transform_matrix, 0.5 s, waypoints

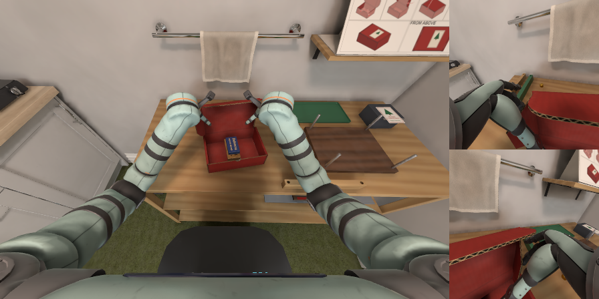R 552 -122 192, 38 39 -84, 70 -72 -1, 75, tips 10 -21 98, 18 90 104, 3 42 102. L 545 97 193, 38 -39 -84, -70 -72 1, 81, tips 9 23 97, 20 -102 98, 5 -40 99. Base. Head 0 50. Camera 112 0 584, 58 0 -82, 0 -100 0
right matrix: 0.604 0.698 0.384 0.552 0.582 -0.716 0.386 -0.122 0.545 -0.010 -0.839 0.192; gripper: 0.075; thumb: 0.010 -0.021 0.098; index: 0.018 0.090 0.104; middle: 0.003 0.042 0.102
left matrix: 0.607 -0.696 0.385 0.545 -0.576 -0.718 -0.390 0.097 0.548 0.015 -0.837 0.193; gripper: 0.081; thumb: 0.009 0.023 0.097; index: 0.020 -0.102 0.098; middle: 0.005 -0.040 0.099
base: 0.000 0.000 0.000
head: 0.002 0.874

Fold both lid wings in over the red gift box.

right matrix: 0.604 0.698 0.384 0.552 0.582 -0.716 0.387 -0.122 0.545 -0.010 -0.838 0.192; gripper: 0.070; index: 0.018 0.091 0.104; middle: 0.004 0.037 0.098
left matrix: 0.607 -0.695 0.385 0.545 -0.576 -0.719 -0.390 0.097 0.548 0.015 -0.836 0.193; index: 0.020 -0.104 0.097; middle: 0.003 -0.040 0.102
